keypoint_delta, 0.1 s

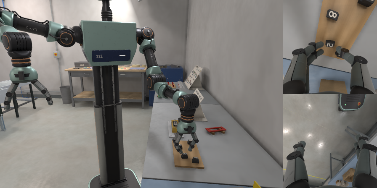R -447 216 652, 0 100 0, 92 0 38, 126, tips 0 -75 146, 12 74 147, -12 74 147. L 203 474 721, 0 100 0, 99 0 14, 32, tips 0 25 146, 12 -24 147, -12 -24 147. Base. Camera 534, 0 27 96, 100 1 0

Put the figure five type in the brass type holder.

R500500500500500500500500500 L500503500496500499505500500t500499500i500500500m500501500 B500500500
